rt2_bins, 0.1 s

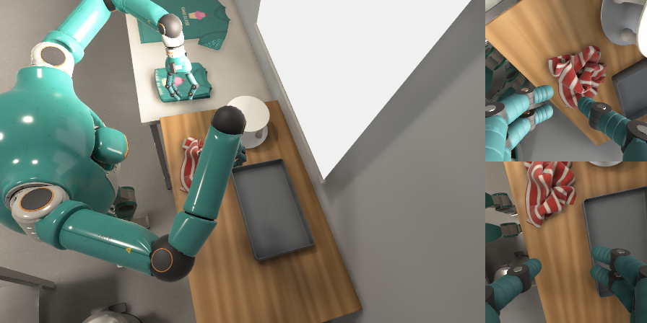R 461 -157 308, 2 14 -99, 99 -13 0, 52, tips 0 -35 145, 12 34 147, -12 33 146. L 403 179 208, 6 -42 -91, 84 -47 27, 25, tips 0 21 144, 12 -21 146, -12 -22 146. Base. Camera 334 -547 1059, 21 44 -87, 96 -25 11

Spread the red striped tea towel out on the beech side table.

0 128 128 128 128 128 128 150 128 128 128 128 128 128 128 128 128 127 125 119 122 120 118 191 128 128 128 128 128 128 128 128 128 128 128 128
